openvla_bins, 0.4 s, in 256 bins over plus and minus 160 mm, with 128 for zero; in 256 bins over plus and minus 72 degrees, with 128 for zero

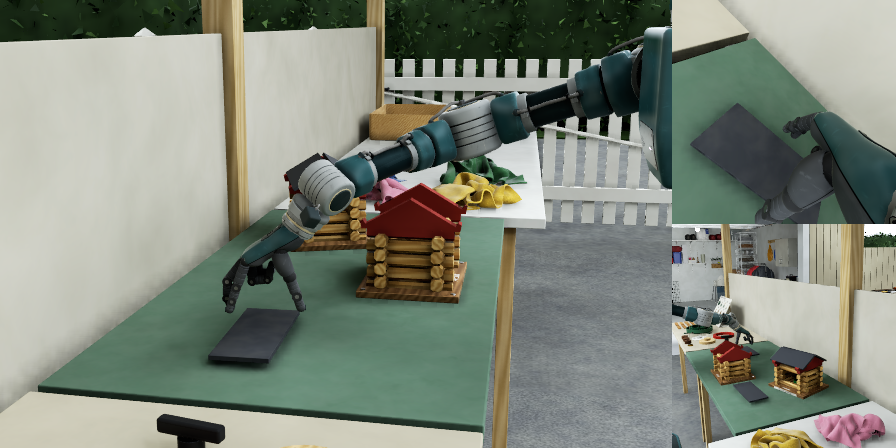R -118 134 1409, 1 97 23, -100 0 5, 96, tips 15 -12 123, 24 106 124, 7 106 125, -10 40 66, -21 39 60. Base. Camera 524, -1 -97 -23

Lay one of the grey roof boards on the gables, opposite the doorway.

128 139 130 128 128 128 255 128 128 128 128 128 128 128 128 128 128 128 128 128 128 128 128 128 128
